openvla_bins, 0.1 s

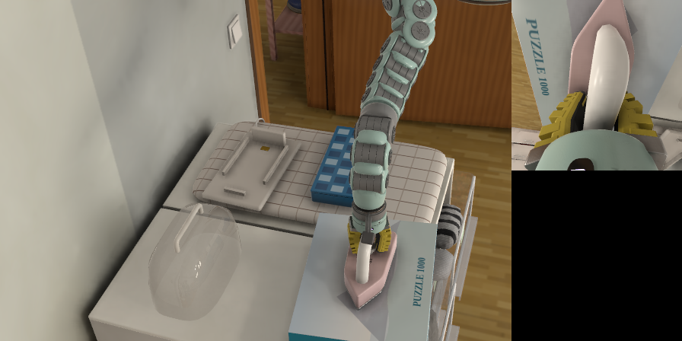R 241 158 1589, 10 77 63, -100 8 5, 25. Camera 1329, -10 -76 -64

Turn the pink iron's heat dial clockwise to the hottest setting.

128 128 128 131 153 148 60
